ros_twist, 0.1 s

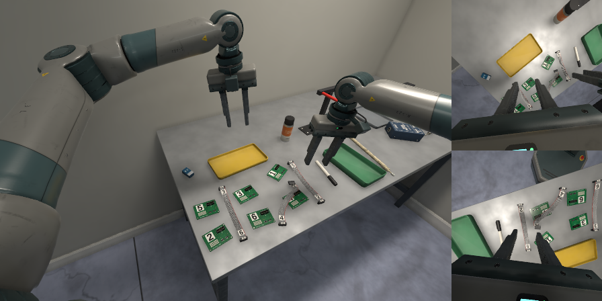R 687 -138 984, -2 6 -100, -28 96 7, 51. L 664 136 1107, 4 -15 -99, 24 -96 15, 45. Camera 138 24 1460, 72 21 -66, 28 -96 0

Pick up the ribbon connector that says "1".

right_twist: {linear: {x: -0.004, y: 0.118, z: -0.186}, angular: {x: 0.10, y: 0.03, z: 0.25}}
right_gripper: {position: 0.044}
left_twist: {linear: {x: 0.014, y: -0.200, z: 0.032}, angular: {x: -0.14, y: 0.01, z: 0.28}}
left_gripper: {position: 0.040}
